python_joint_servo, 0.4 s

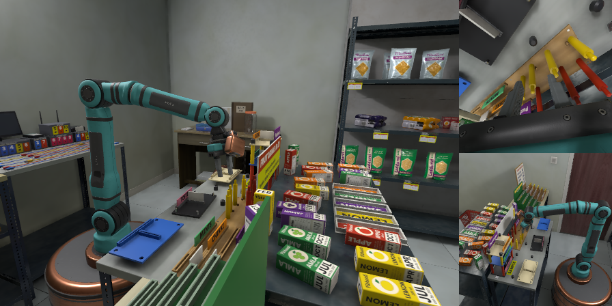R joints -42 -5 108 -9 65 40, 520 366 144, 24 2 -97, -8 100 0, 42. Base. Camera 1304 -169 458, -79 56 -24, 57 82 1
arm.servo_j([-0.728, -0.080, 1.888, -0.161, 1.142, 0.702])
arm.gripper.move(0.042)
base.move(0.000, 0.000, 0.000)

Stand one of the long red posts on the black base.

arm.servo_j([-0.793, 0.019, 1.751, -0.340, 1.190, 1.125])
